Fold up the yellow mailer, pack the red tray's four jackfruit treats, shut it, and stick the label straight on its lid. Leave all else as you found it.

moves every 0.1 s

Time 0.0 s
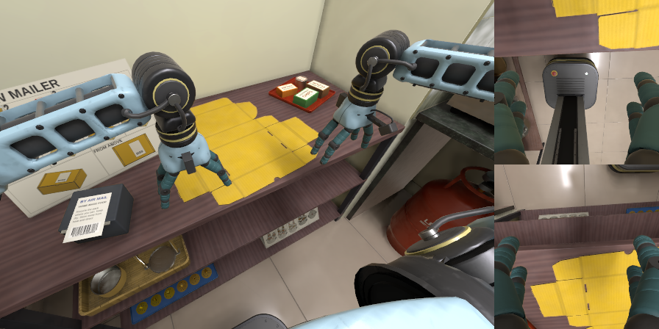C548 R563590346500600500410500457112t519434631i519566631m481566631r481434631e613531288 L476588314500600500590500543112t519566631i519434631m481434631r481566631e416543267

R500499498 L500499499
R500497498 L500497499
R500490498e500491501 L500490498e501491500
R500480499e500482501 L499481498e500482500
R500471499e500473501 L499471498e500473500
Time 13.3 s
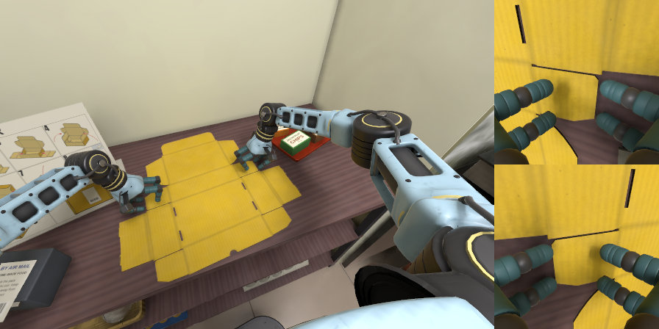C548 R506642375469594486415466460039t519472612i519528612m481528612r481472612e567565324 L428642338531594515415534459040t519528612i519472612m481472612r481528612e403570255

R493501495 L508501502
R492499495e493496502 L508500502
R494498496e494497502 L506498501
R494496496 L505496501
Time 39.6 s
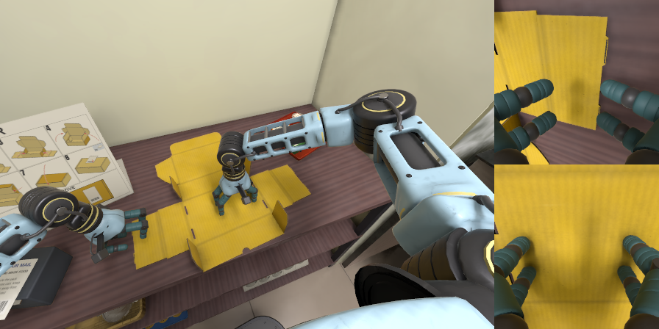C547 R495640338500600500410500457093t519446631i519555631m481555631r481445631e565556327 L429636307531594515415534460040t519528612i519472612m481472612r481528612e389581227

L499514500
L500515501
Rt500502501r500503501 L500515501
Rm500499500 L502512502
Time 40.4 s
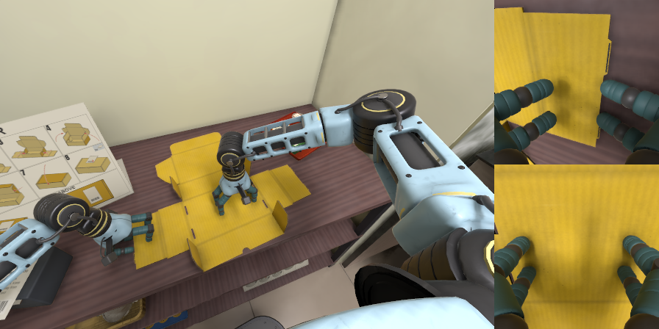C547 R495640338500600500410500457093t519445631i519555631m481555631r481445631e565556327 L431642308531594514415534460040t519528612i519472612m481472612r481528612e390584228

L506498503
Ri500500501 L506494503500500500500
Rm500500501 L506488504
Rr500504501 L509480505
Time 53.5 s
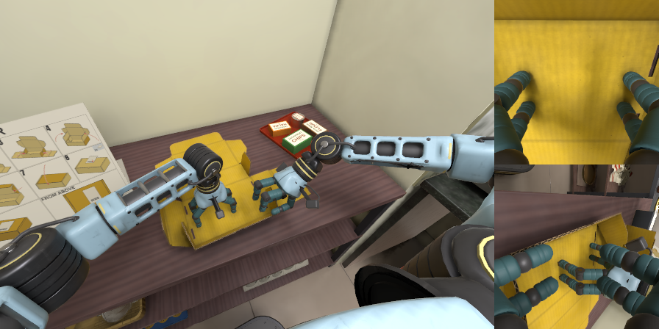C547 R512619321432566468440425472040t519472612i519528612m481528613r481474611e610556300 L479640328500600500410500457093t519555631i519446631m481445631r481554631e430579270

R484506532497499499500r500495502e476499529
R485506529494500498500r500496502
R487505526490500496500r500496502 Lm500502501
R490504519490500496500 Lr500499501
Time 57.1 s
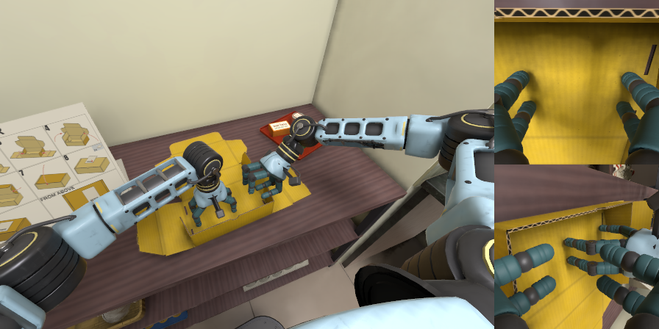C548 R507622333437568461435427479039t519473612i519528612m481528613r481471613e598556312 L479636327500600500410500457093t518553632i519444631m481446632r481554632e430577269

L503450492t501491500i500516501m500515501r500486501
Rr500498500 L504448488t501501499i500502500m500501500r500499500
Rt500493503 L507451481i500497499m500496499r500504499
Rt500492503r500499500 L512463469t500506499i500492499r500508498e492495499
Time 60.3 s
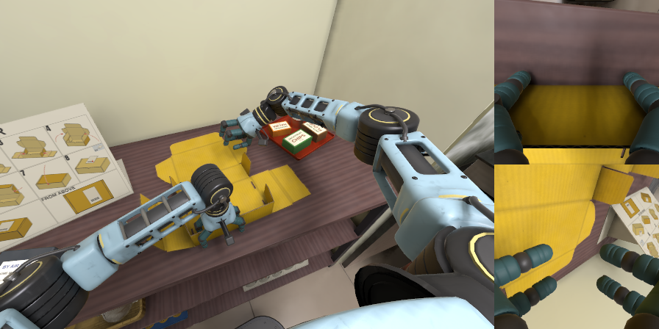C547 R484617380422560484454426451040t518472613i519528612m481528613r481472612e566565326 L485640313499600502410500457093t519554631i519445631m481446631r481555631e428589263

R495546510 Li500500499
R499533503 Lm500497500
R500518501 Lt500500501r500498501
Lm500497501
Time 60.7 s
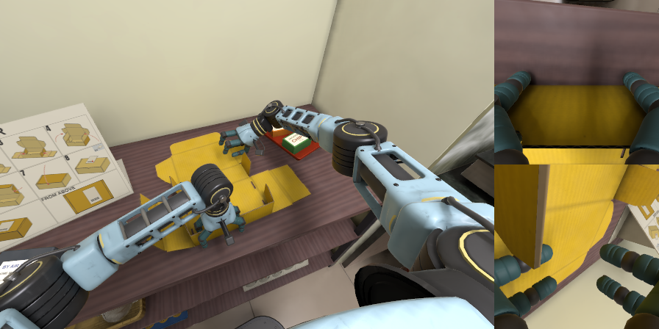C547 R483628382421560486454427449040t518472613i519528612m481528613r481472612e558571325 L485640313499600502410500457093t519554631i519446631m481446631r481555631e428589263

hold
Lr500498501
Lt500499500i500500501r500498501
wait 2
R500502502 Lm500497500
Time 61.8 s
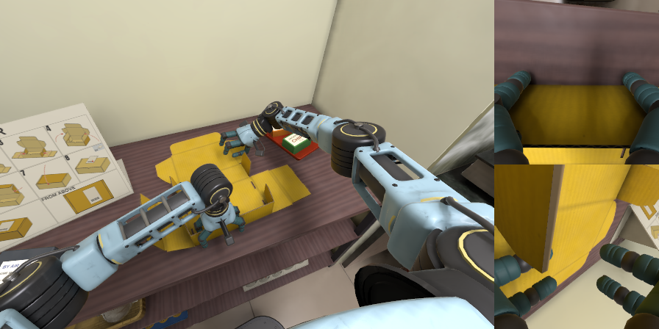C547 R483629383421560486454427449040t518472613i519528612m481528613r481472612e558571325 L485640314499600502410500457092t519554631i519446631m481446632r481555631e427589263

R505493490501501498500 L498513502
R508487483 Lr500497501
R510482478e543479496 Lm500496500
R511482475
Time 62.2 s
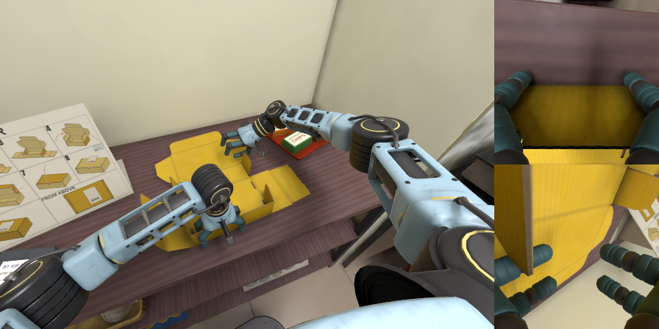C547 R485626379422561488452429449040t518472613i519528612m481528613r481472612e568568325 L485640314499600502410500457093t519554631i519446631m481446631r481555631e428589263

R513483472 Lt500500501
R514486469
R515489467498501499500
R515495466495501499500 Lr500496501
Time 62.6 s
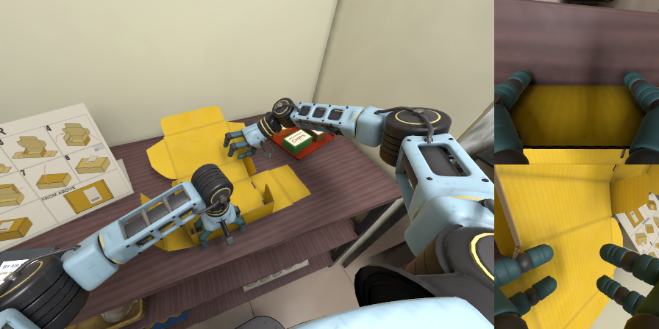C547 R490619370423562488452430448039t518473612i519528612m481528613r481472612e580562322 L485640314499600502410500457093t519555631i519446631m481446631r481555631e428589263

R515500467492501498500
R515506468487501496500
R515510469483500494500 Lt500499500m500496501r500496502
R514512470485500494500t500498501
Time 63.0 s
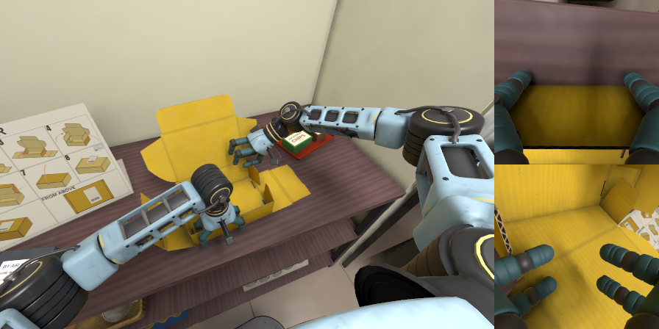C547 R494618360425564483448427455039t518473612i519528612m481528613r481472612e588559320 L485640314499600502410500457093t519555631i519446631m481446631r481555631e428589264

R514513469488500495500
R514513470489500496500t500497502r500499501 Li500500499
R514510470488500496500
R513508473488500496500
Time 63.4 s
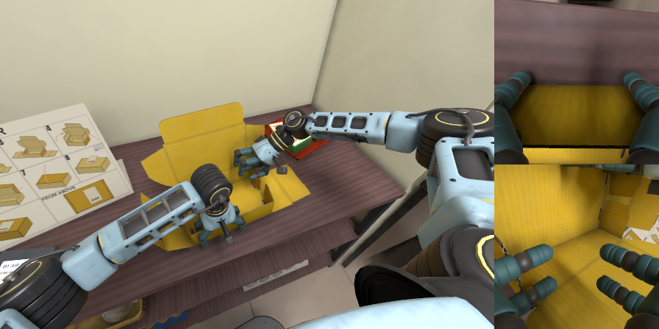C547 R499621349429566475444426464041t519471613i519528612m481528613r481473612e592559317 L485640314499600502410500457092t519554631i519446631m481446632r481555631e427589264

R511507477488500496500
R508507485491500497500t500501499 Li500499500
R504506492r500496502 Lm500495499
Rr500495502
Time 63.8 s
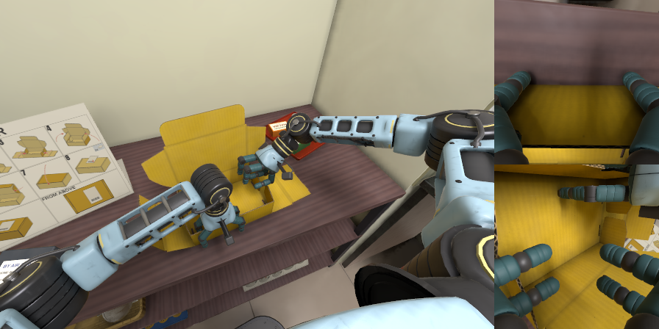C547 R502622343432566469441425471040t519471613i519528612m481528613r481475611e594558316 L485640314499600502410500457093t519554631i519446631m481446632r481555631e427589264

Rr500495502
Rr500495502 Lt500500499
Rr500495502
Rr500494502 Li500500501
hold
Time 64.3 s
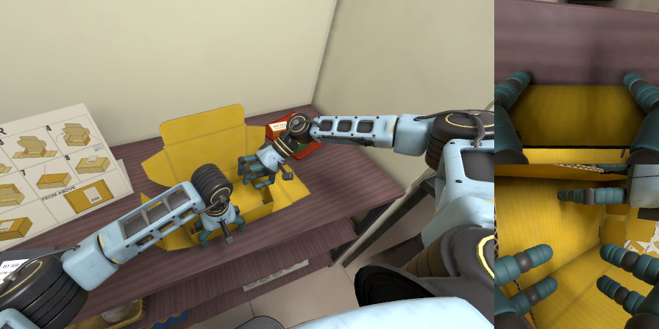C547 R502622343432566469440425471040t519472612i519528612m481528613r481472612e594558316 L485640314499600502410500457093t519554630i519445631m481446631r481555631e428589264

hold
R499506502 Lt500501500
R499508502 Li500501500
R499510502 Lt500501501r500495502
R499511502r500494503
R499511502
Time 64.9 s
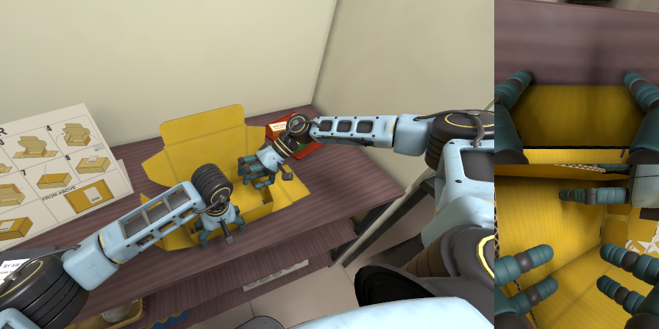C547 R502623343432567470440426471039t519473612i519528612m481528613r481474611e594558316 L485640314499600502410500457093t519555631i519446631m481445631r481554631e428589264

R499511502
R499512502r500492504 Lr500496501
Rr500491504
Rt500498501r500490504
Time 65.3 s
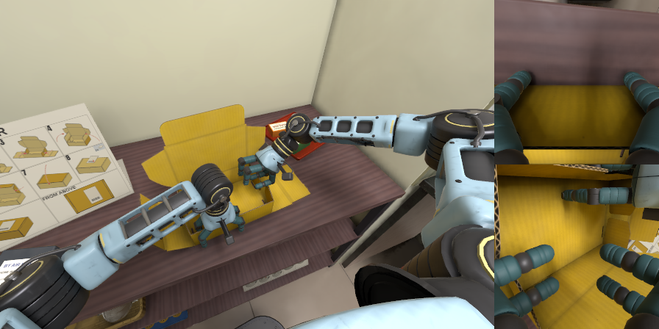C547 R503623344433568470438427470039t519473612i519528612m481528613r481475611e594558316 L485640315499600502410500457093t519555631i519446631m481445631r481554631e428589264

Lt500499500
Rr500489504
Rt500497502
Rr500488505 Lm500496500
Rt500497502r500487505
Rt500497502
R498512502r500487505 L498511502t500501499i500499499m500495500r500498501
Rr500486504 L498502502
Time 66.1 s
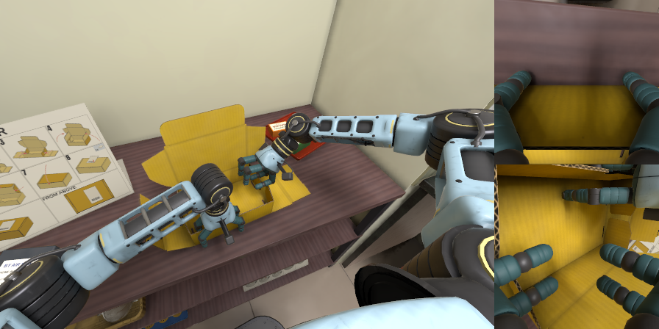C547 R503623344434569470438427470040t519472613i519528612m481528613r481474612e594558316 L485640315499600502410500457092t519554631i519446631m481445631r481554631e428589264

L498491502t499502499
L499477503i500499500r500500501
R497512501r500485505 L500463503r500501501
L499455503499501499500t500501500m500502500r500503499
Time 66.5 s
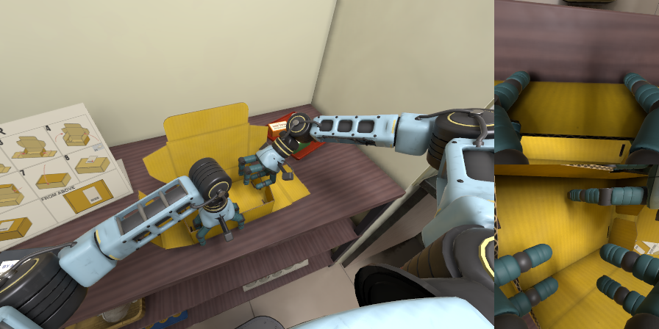C547 R503623343434569471438428471041t519471613i519528612m481528613r481473611e594557315 L484635314499600501410500457095t518555630i519445631m481441631r481553632e427587265

Rt500499500r500485505 L497453503t501493500i500507500m500506500r500496499
Rr500485505 L491452504t501486497i500513498m500512500r500491499
Rr500484505 L482453504t500487495i500513496m500512500r500489498
L464462504500500499500t500485487i500514489m500512497r500489492
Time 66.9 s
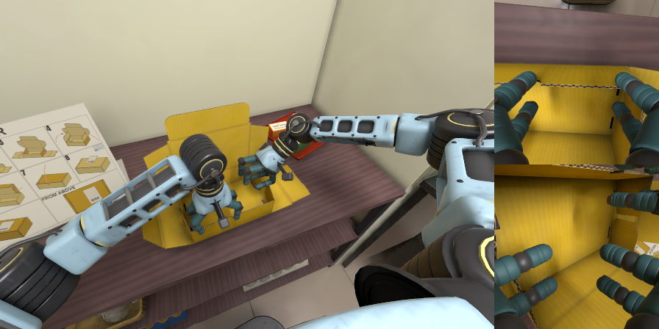C547 R503623343434569471438428471040t519471613i519528612m481528613r481473611e595558315 L483620314500600501409500458073t519544628i519454630m481450631r481547631e425582267

Rr500484506 L447473502501500497500t500485484i500517483m500512489r500486485
L433485501501500496500t500491490m500515485r500484483e450492476
Rr500484506 L428491499501500495500t500494494i500505493m500515484r500493491e445490469
Rr500484506 L427495499502500493500t500497497i500503495m500505493r500495494
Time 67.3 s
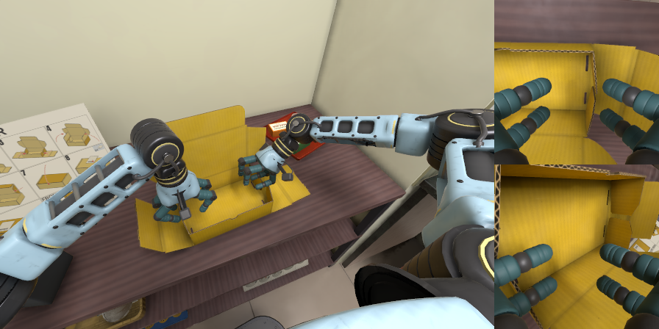C547 R503623343433569471437428471040t519472613i519528612m481528613r481472612e595558315 L465612314504600502410505458045t519531615i519470615m481466619r481531616e412579261

L430498498503500491500i500502498m500505494r500497496
Rr500484505 L438501497506500486500t500498499i500505498m500501500r500496498
Rt500499500 L446505496508500483500t500494498i500510496m500509498r500490496
L455512496509500480500t500501500i500500499m500502498r500499499
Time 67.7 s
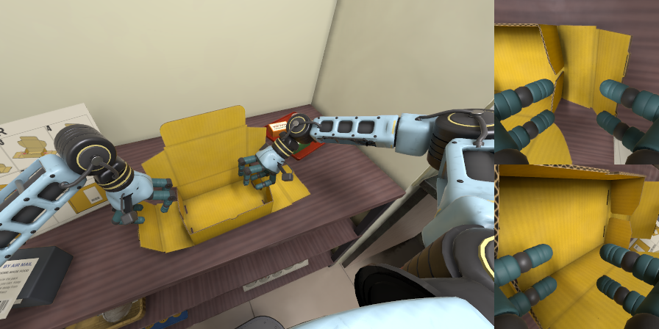C547 R503623343434569471437428471040t519472613i519528612m481528613r481472612e595558315 L447611313515599507411516458039t519528612i519473613m481470615r481528613e397579247

L463519496509500481500t500501500i500498500r500501499e479517449
Rr500483506 L473532497507500484500e489520457
L484542499505500488500
Rt500498501 L499537504504500491500
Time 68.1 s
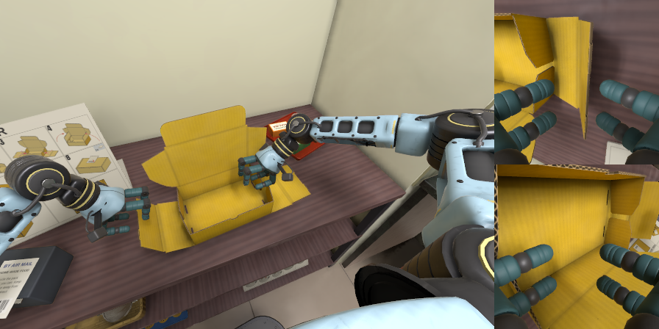C547 R503623343434569471437428471040t519472612i519528612m481528613r481472612e595558316 L436617311534593516416538461039t519528612i519473612m481472613r481527612e392585232

L513524510503500493500
Rr500484505 L526512516504500492500
L534506519504500491500
L539504521504500491500
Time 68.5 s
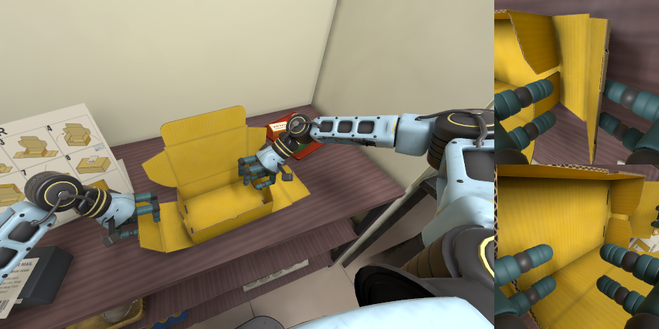C547 R503623343434569472437428471040t519472612i519528612m481528613r481471613e595558316 L441625314543588520420547463039t519528612i519472612m481472613r481528612e395589232

L540503521503500492500
L542503522503500494500
L541504522
L537508520499500501500
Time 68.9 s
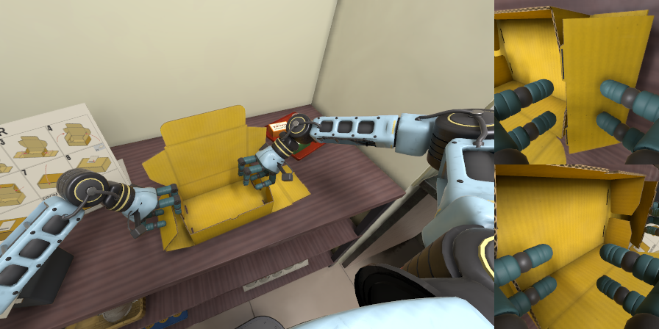C547 R503623343433569472437428471040t519472613i519528612m481528613r481472613e595558316 L453625320550584523424555465040t519528612i519472612m481472613r481528612e400592238

Rr500484505 L532512517496500507500
L522520513494500513500t500501501
Rr500484504 L516528509492500516500r500502502
L508532507493499515500t500503502
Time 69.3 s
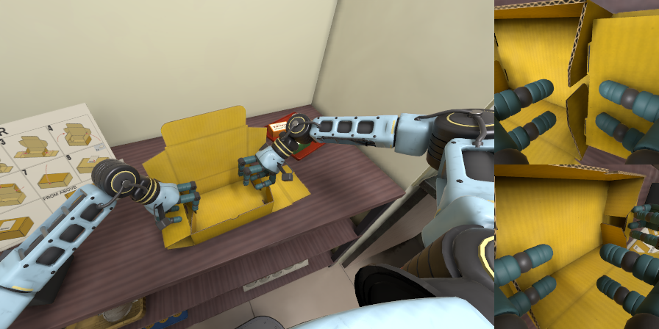C547 R503623343434569471437428471040t519472612i519528612m481528613r481471613e595558316 L462628324543588520420547463039t518527611i519472612m481472613r481527611e407592248

L502530504494499512500t500498498i500503497m500503497r500498498
L499524503496499509500
L497515502497500507500
Rr500486504 L496509501497500507500t500496499i500503499m500503498r500496499
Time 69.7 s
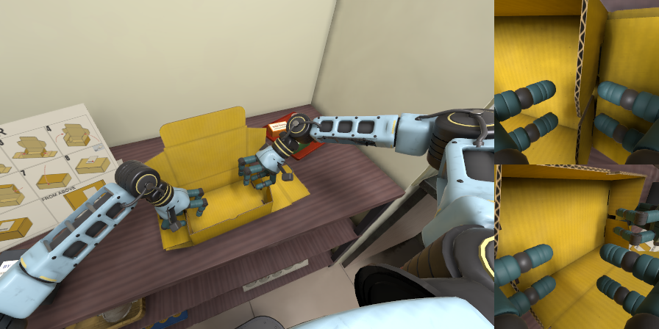C547 R503623343434569471437428471040t519472612i519528612m481528613r481471613e595558316 L463637324530595514414533460034t518525609i519475610m481474610r481525609e409592251

Rr500486503 L496506501496500508500t500495500i500504500m500504499r500495500
L496506501496500509500t500495500i500505500r500495500
L496506501496500509500t500495500i500505500m500505500r500495500
Rr500486503 L495506501496500509500t500495500i500505500m500505500r500495500
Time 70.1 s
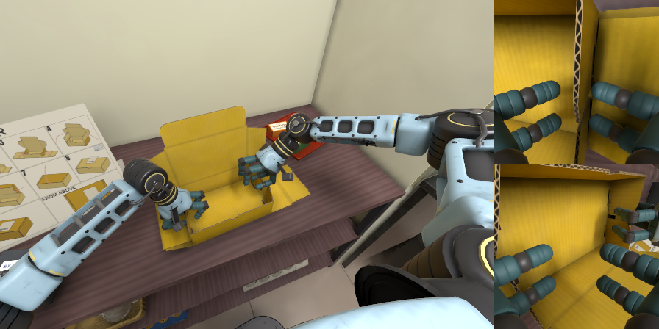C547 R503623343434569471437428471040t519472612i519528612m481528613r481471613e595558316 L462638324521597510412523459024t518519609i519479609m481478609r481520609e411590254

L495506501495500509500t500495500i500505500m500505500r500495500
Rr500486503 L495506501495500509500t500495501i500505500m500505500r500495501
L496506501495500509500t500496501i500505500m500505500r500496501
Rt500498501 L496506501496500509500t500496501i500505500m500505500r500496501
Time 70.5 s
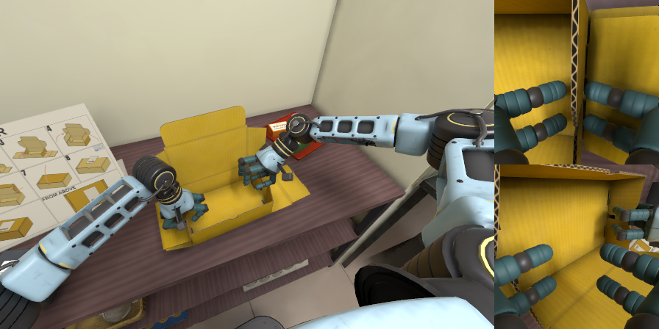C547 R503623343434569471437428471040t519472612i519528612m481528613r481472612e595558316 L460640323511599505410512458012t518513609i519485609m481484609r481514609e413589257

Rr500486504 L496506501496500509500t500495500i500505500m500505500r500495500
L497506501496500508500t500495500i500505500m500505500r500495500
L497505501496500507500t500495500i500505500m500505500r500495500
Lt500496501i500505500m500505500r500496501
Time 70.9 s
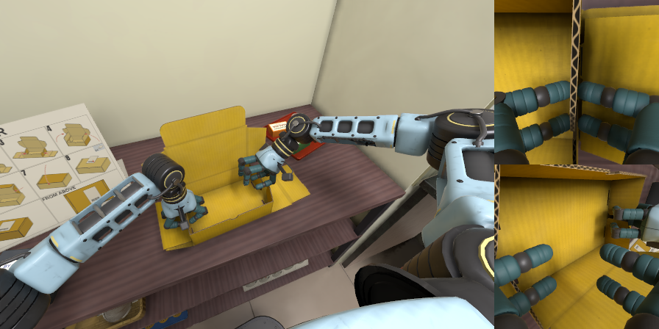C547 R503623343434569471437428471040t519472612i519528612m481528613r481472612e595558316 L459641322501600501409502458001t518507608i519490609m481489609r481508608e416588259

L498504502t500501501i500500499m500505500r500496501
L499504502t500500499i500503498m500502498r500499499
R496511501 L499505502t500497497i500507494m500505495r500495495
R496506502495498505500 Lt500494495i500511492m500509492r500492492
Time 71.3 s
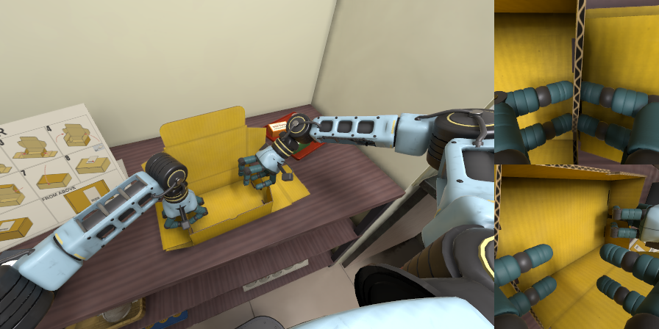C547 R503623343434569471437428471040t519472612i519528612m481528613r481472612e594558316 L459641322499600500409499458000t518506608i519491609m481491609r481507608e416587260

R497499502495497506500 Lt500493496i500511492m500510492r500491493
R497494503494497507500 Li500510493m500509493
R498489504495498507500 Lt500495497
R498491504496498506500t500500499
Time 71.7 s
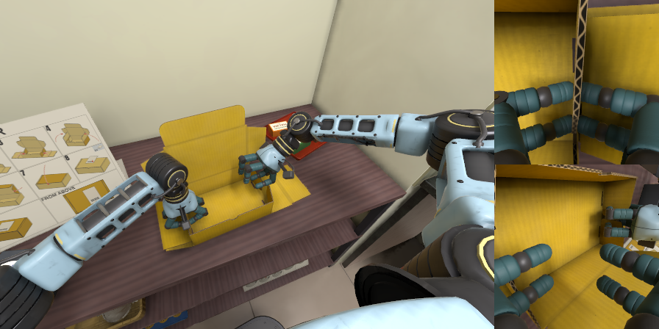C547 R503621343432566468440424473041t519471613i519528612m481528613r481467616e595558314 L459641322499600500409499458000t518505607i519492608m481492607r481506607e417587259

Rt500501499r500492499 Lm500508495
Rr500501497
Rr500505496
Rr500505496
